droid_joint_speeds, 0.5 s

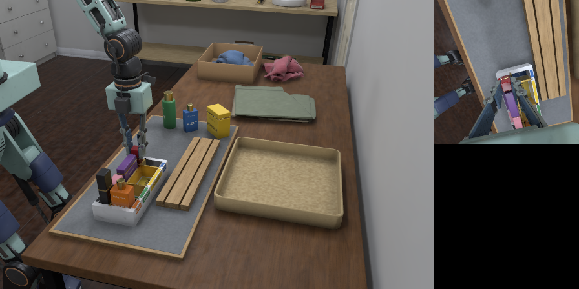R joints 2 36 -3 111 5 32 -96, 488 -36 875, 1 1 -100, 100 -5 1, 22. Torso joints 385. Camera 866 -873 1420, -16 85 -51, 98 20 2

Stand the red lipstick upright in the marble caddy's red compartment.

[0.00, 0.00, 0.00, 0.00, 0.00, 0.00, 0.00, 0.73, 0.000]
